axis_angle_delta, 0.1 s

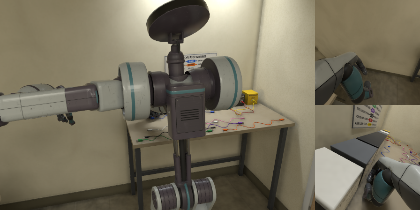R 862 -62 -1, 26 4 -96, 15 -99 0, 0, tips 24 46 133, 27 71 136, 9 54 93. L 430 516 217, 16 -20 -97, -78 -63 0, 11, tips 24 -36 134, 26 -81 135, 8 -54 93. Base. Camera -950 306 817, 91 -21 -36, -23 -97 -2

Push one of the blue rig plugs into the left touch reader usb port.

right position: 0.0 0.0 -0.4; gripper: 0.0; thumb: 0.0 0.0 0.0; index: 0.0 0.0 0.0; middle: 0.0 0.0 0.0
left position: 0.0 0.0 0.0; gripper: 1.1; thumb: 0.0 0.1 0.0; index: 0.0 0.0 0.0; middle: 0.0 0.1 0.0
base: 0.0 0.0 0.0
